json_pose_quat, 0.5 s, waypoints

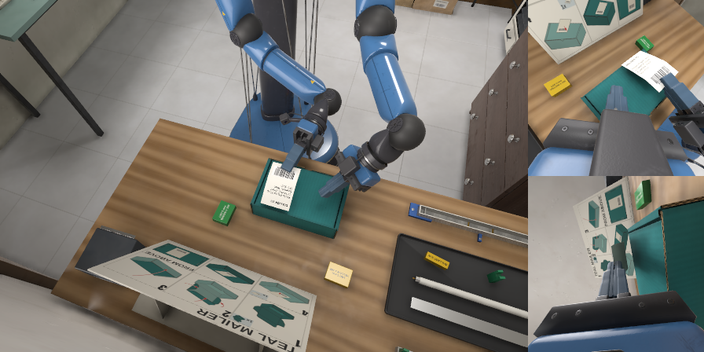R 606 -61 926, 78 -62 -13, -9 9 -99, 0. L 700 18 948, 17 -69 -71, -97 -24 0, 0. Base. Camera 1040 -134 1680, -48 1 -88, 11 99 -5
{"right": {"position": [0.606, -0.061, 0.926], "rotation": [0.291, -0.323, 0.678, -0.593], "gripper": 0.000}, "left": {"position": [0.700, 0.018, 0.948], "rotation": [0.238, 0.727, -0.569, 0.301], "gripper": 0.000}, "base": [0.000, 0.000, 0.000]}

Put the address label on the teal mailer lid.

{"right": {"position": [0.602, -0.026, 0.922], "rotation": [0.273, -0.345, 0.681, -0.585]}}
